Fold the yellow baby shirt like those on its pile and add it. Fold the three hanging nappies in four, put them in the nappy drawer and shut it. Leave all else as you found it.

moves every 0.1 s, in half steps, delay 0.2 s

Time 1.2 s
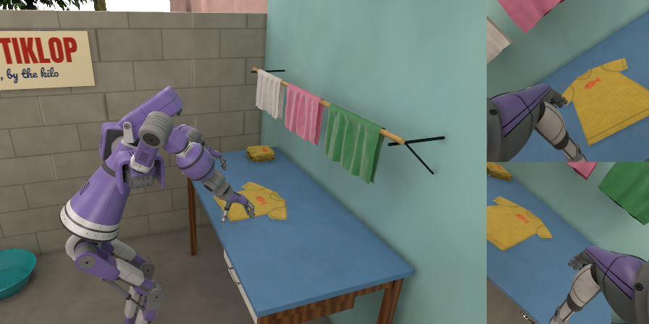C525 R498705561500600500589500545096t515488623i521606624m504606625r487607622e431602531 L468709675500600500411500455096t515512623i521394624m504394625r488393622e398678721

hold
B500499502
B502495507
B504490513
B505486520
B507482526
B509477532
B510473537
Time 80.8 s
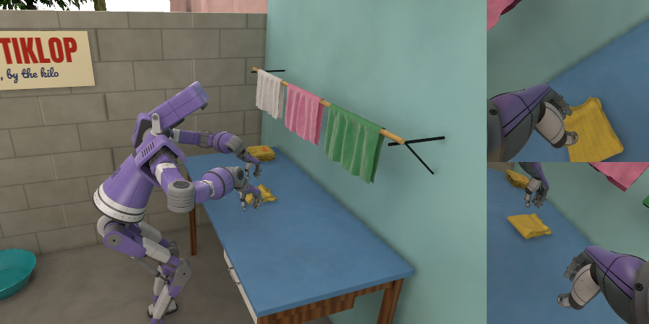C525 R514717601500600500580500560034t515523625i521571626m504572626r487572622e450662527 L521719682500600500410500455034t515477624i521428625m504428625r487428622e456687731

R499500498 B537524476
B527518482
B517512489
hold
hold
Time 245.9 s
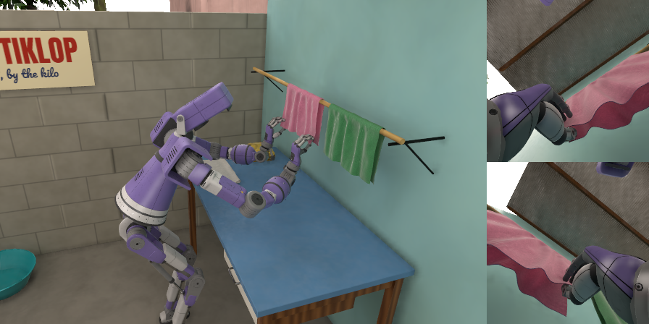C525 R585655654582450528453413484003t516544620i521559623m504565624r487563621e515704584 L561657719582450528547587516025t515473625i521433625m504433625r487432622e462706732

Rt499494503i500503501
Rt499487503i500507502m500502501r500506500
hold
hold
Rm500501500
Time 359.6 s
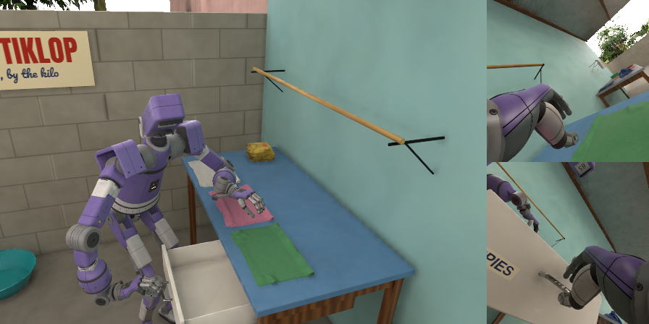C525 R419775530593538495538407498028t515525624i521569625m504569625r487569621e357709527 L519719591556568454447573543035t515478624i521428625m504428625r487427622e480718699

R486484495i500502500r500501500 Lt500504500i500497500m500497500r500497500
R495482496501502502500i500501500 L502502499t500506500i500494500m500495500r500495500
R500480497501504502500t500499500i500501500m500501500r500502500 L504500499501502502500i500495500
R504476495501506504500 L509500498502502503500
R507472492501506507500t500498500i500501500m500501500 L512500499502504503500
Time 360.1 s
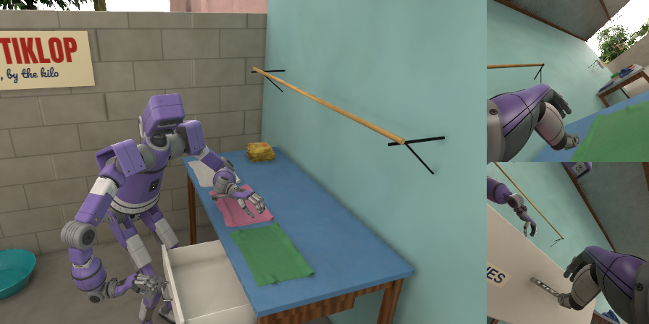C525 R415770529592539494539408497032t515523624i521570625m504570625r487571621e353703524 L520720591556569454447573544045t514483624i521423625m504423625r487422622e481718699

R509468488503508510500 L513500497504506505500
R510466487504512512500i500502500m500501500r500501500 L518500497505506506500
R512464486503514513500 L519500495505506506500
R512462483501514514500t501499500m500502500r500501500 L519500495506506508500
R512460483501516514500r500501500 L522500493509508508500
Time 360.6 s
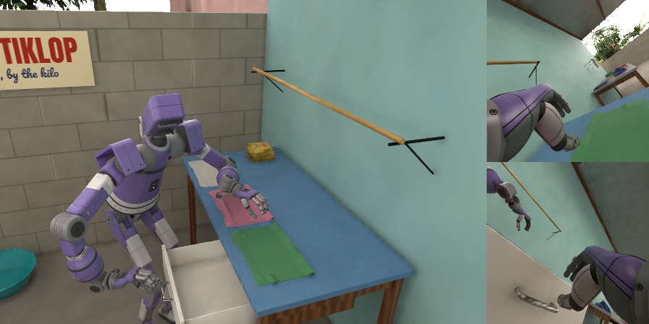C525 R417763526587547488547412491035t514522624i521572625m504572625r487573621e348694522 L523720590551572454446569548046t514484624i521422625m504423625r487422622e484715699

R514460482504516515500t500498500i500501500r500501500 L522500493508510507500
R514460482505516516500r500501500 L525500493506508508500
R515462483505516516500i500501500m500501500r500501500 L525500493507508509500
R515462483504518515500r500501500 L525500493509510508500
R515464483504518515500t500499500i500501500m500501500r500502500 L525500493509510508500
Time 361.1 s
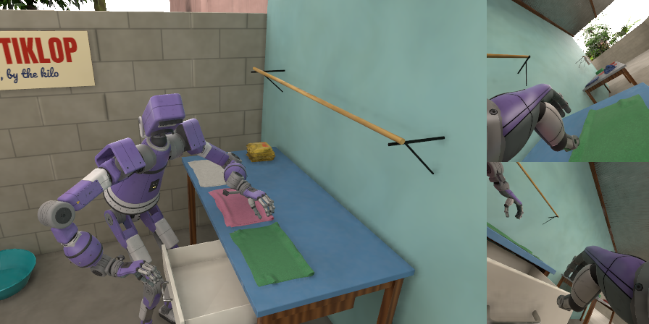C525 R420753520576560477557420481039t515520624i521574625m504574625r487574621e340680521 L529720588542579456445561557046t514484624i521422625m504423625r487422622e489709699

R513466485504516515500r500501500 L522500493508508507500
R513468485505514516500t500498500i500502500m500502500r500502500 L521500491508508507500t501501500m500499500r500499500
R517470487507514515500 L521502491509510505500
R521472491507516512500t500498500i500502500m500502500r500502500 L521502491509510505500i500499500m500499500r500499500
R528472494508516514500 L523504487510510507500m500499500
